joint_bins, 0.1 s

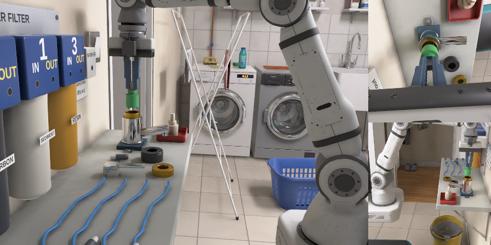R joints 20 19 74 1 87 74, 565 -180 172, 0 1 -100, -100 6 0, 9. Torso joints 302. Camera 424 739 311, 0 -97 -25, -100 -1 3

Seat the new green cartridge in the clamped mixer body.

128 128 129 128 127 128 0 128
